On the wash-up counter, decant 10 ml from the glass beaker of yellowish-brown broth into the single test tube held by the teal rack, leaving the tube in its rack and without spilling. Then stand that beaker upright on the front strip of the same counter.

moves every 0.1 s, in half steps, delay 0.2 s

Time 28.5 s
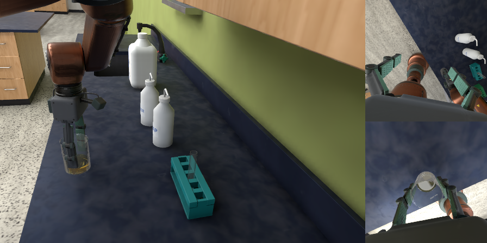C528 R433613405500600500501500400069e471494347 L404523483500600500587500450138e317471468

R500498500500500500490
hold
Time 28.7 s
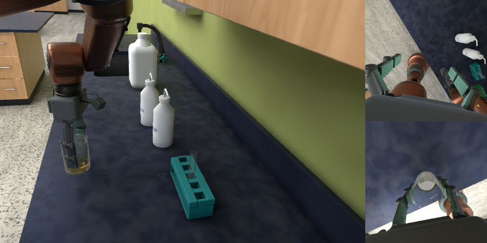C528 R433613405500600500501500400068e471494347 L404523483500600500587500450138e317471468

hold
hold
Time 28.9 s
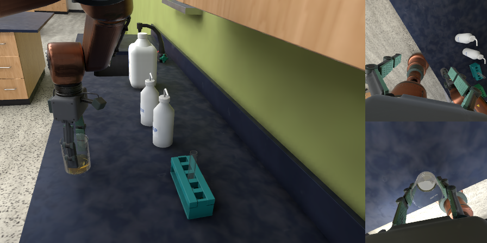C528 R433613405500600500501500400068e471494347 L404523483500600500587500450138e317471468

hold
hold
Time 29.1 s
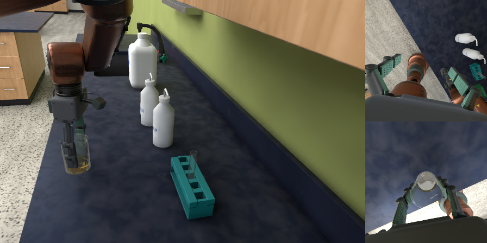C528 R433613405500600500501500400068e471494347 L404523483500600500587500450138e317471468

hold
R498498499
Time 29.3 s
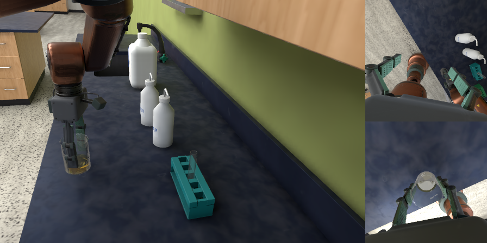C528 R433613405500600500501500400068e471494347 L404523483500600500587500450138e317471468

hold
hold
